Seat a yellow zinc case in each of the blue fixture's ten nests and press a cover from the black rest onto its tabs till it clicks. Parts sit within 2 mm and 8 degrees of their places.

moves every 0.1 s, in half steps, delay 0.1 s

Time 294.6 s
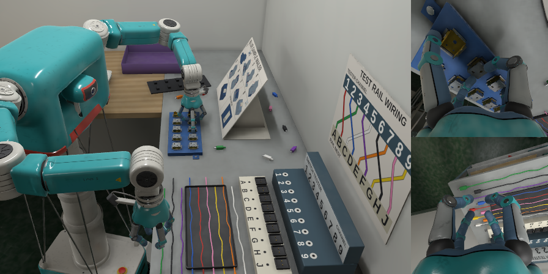C535 R475675396500600500583500556033t500477623i522500623m500523623r477500623e402623395 L491709575500600500600500508024t500519611i580500620m500482611r421500620e465640640

L499502502
hold
hold
L497500501
L498498499
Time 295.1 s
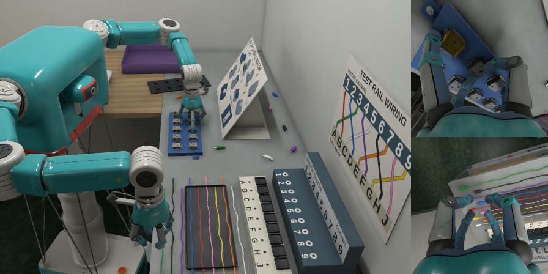C535 R475675396500600500583500556033t500477623i522500623m500523623r477500623e402623395 L491709575500600500600500508024t500519611i580500620m500482611r421500620e464640641

L498498496
L499500494
L499500497
L499502502
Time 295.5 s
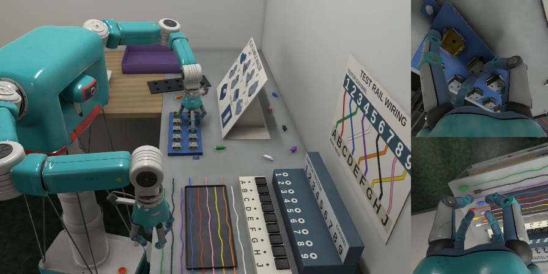C535 R475675396500600500583500556033t500477623i522500623m500523623r477500623e402623395 L491709575500600500600500508024t500519611i580500619m500482611r421500620e465640640

hold
hold
L497500501
L498498499
L499498494
